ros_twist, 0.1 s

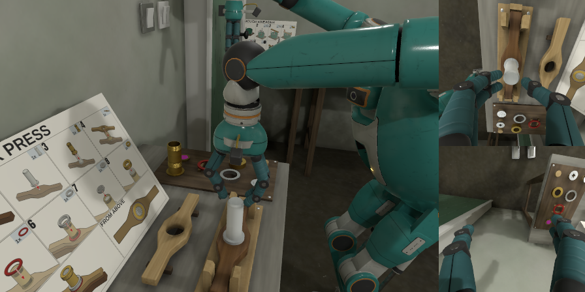R 524 -174 295, 0 0 -100, 0 100 0, 126, tips 0 -75 146, 12 74 147, -12 74 147. L 502 388 135, 1 0 -100, 99 -15 1, 31, tips 0 24 146, 12 -24 147, -12 -23 147. Camera 518 863 473, 3 -89 -45, -100 -5 2

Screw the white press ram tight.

right_twist: {linear: {x: 0.000, y: 0.000, z: 0.000}, angular: {x: 0.00, y: 0.00, z: 0.00}}
right_gripper: {position: 0.126}
right_thumb: {thumb_x: 0.000, thumb_y: 0.000, thumb_z: 0.000}
right_index: {index_x: 0.000, index_y: 0.000, index_z: 0.000}
right_middle: {middle_x: 0.000, middle_y: 0.000, middle_z: 0.000}
left_twist: {linear: {x: 0.061, y: -0.095, z: 0.083}, angular: {x: 0.00, y: 0.00, z: 0.00}}
left_gripper: {position: 0.049}
left_thumb: {thumb_x: 0.000, thumb_y: -0.022, thumb_z: 0.010}
left_index: {index_x: 0.000, index_y: 0.000, index_z: 0.000}
left_middle: {middle_x: 0.000, middle_y: 0.011, middle_z: 0.000}
